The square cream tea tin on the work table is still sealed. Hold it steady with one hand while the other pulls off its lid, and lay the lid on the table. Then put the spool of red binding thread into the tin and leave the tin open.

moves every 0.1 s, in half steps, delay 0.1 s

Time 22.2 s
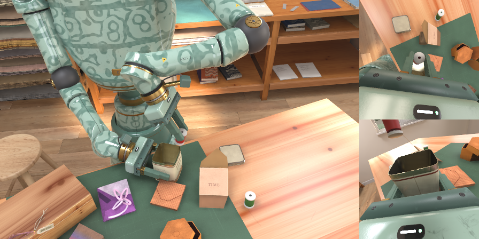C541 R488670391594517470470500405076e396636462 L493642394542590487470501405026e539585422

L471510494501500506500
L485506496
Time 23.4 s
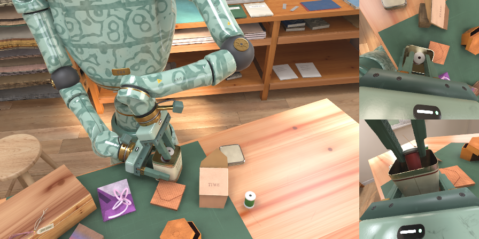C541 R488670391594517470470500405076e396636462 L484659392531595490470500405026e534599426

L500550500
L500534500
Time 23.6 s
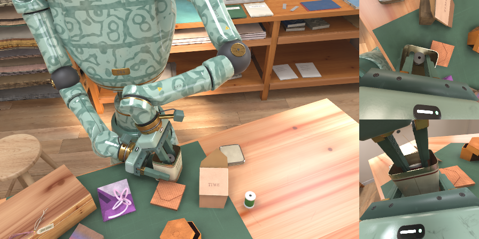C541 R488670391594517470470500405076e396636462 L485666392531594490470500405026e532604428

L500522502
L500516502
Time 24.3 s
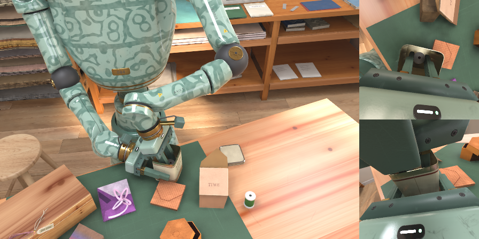C541 R488670391594517470470500405076e396636462 L484671392531595490470500405026e531607430

hold
hold
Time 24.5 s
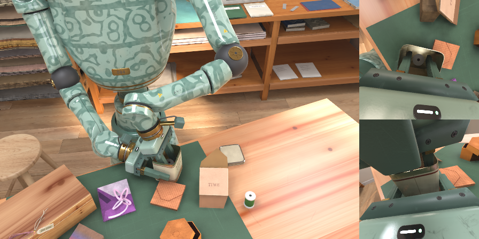C541 R488670391594517470470500405076e396636462 L484671392531594490470500405036e531607430

L500486500
L500466500
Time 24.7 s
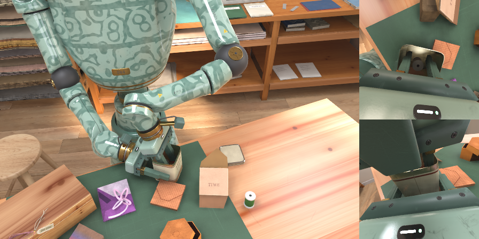C541 R488670391594517470470500405076e396636462 L484671392531595490470500405036e531607430

L500444500
L500430500
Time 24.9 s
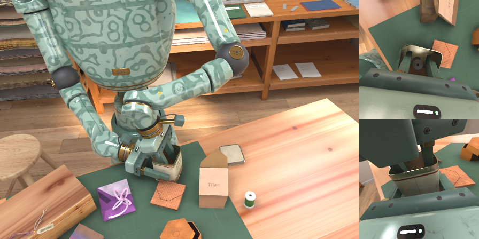C541 R488670391594517470470500405076e396636462 L484668392531595490470500405036e532605429

L496422501500500498500
L492418501499500494500
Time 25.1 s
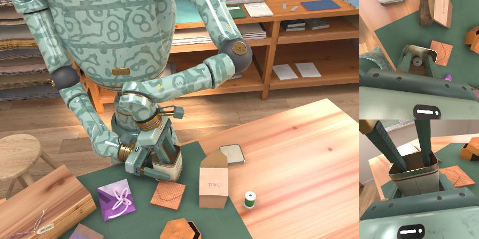C541 R488670391594517470470500405076e396636462 L484660392531595490470499405036e534601427

R500502502500500500534 L486420504496500488500
L480426505496500484500
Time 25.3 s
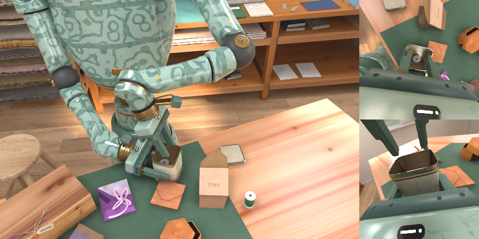C541 R488670391594517470470500405076e396636462 L484652392533594489470499405036e534596424

L478438505496500482535
R500498500 L480450505498500484500e465430464
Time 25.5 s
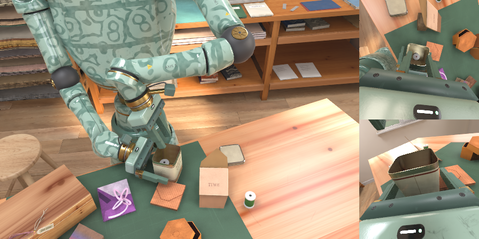C541 R488671391594517470470501405110e396636462 L482644393538592487469499405036e531588419

R486496504 L489468505499500490500e477446477
R463492511 L496486502e491472489
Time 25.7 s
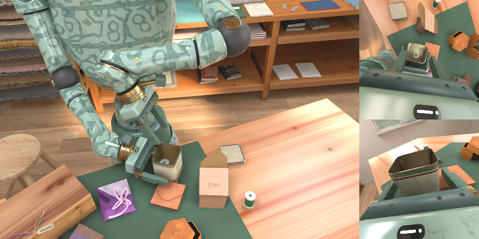C541 R488671391594517470470501405110e396636462 L480638393543589486469500405071e527581415

R440484520
R421472526
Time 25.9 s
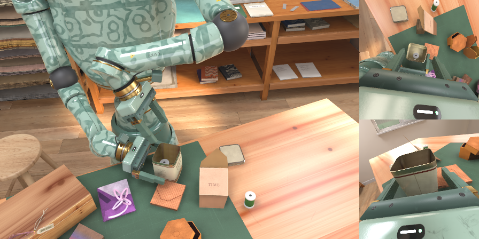C541 R485670392594517470470500405110e393637464 L480637393545588485469500405071e526577414

R417460527
R426448524
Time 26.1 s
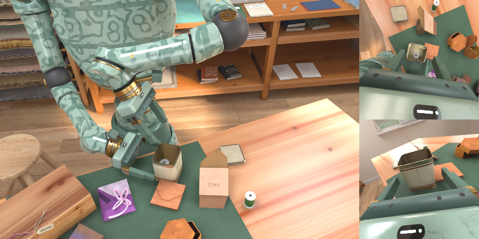C541 R476667395594518470470500405110e384638468 L480637393545588485469500405071e526577414

R446448517
R459458513
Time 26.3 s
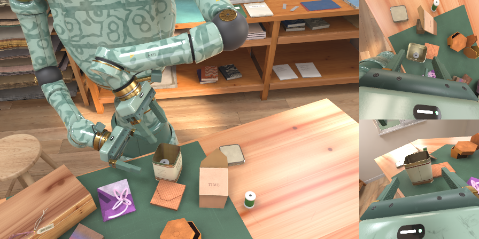C541 R468662397594518470469500405110e376638472 L479637393545588485469500405071e526577414

R475472509
R491486505
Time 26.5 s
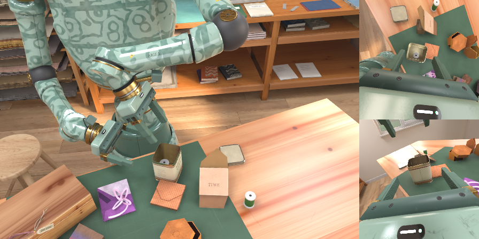C541 R463658399594517470469501405110e370638474 L480637393545588485469500405071e526577414

hold
R500500500498500500500
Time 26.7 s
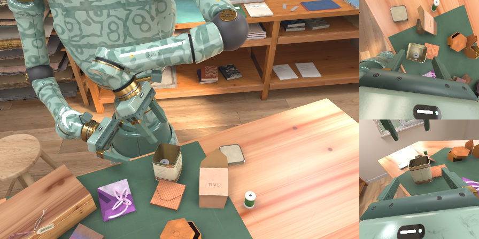C541 R462656399594517470470501405110e369637474 L480637393545588485469500405071e526577414

R500500500
hold
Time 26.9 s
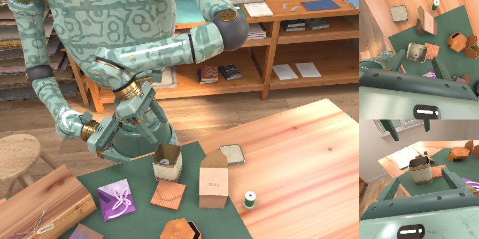C541 R462656399594517470470500405110e369637474 L480637393545588485469500405071e526577414

hold
hold
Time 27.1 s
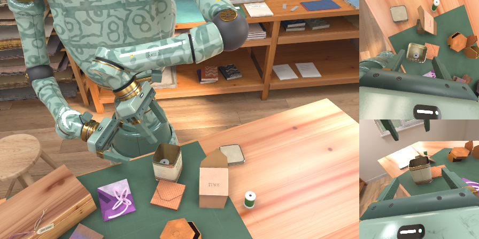C541 R462656399594517470470500405110e369637474 L480637393545588485469500405071e526577414

hold
hold
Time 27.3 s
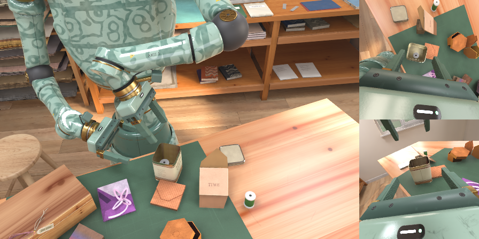C541 R462656399594517470470500405110e369637474 L480637393545588485469500405071e526577414

hold
hold
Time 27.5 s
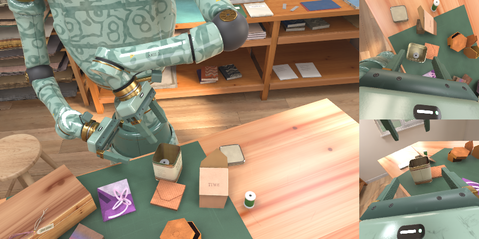C541 R462656399594517470470500405110e369637474 L480637393545588485469500405071e526577414

hold
hold
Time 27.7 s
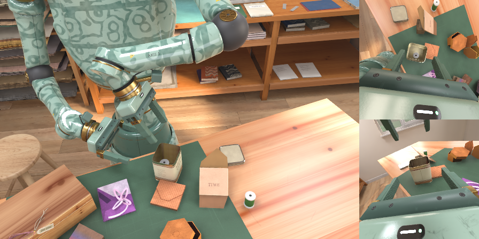C541 R462656399594517470470500405110e369637474 L480637393545588485469500405071e526577414

done
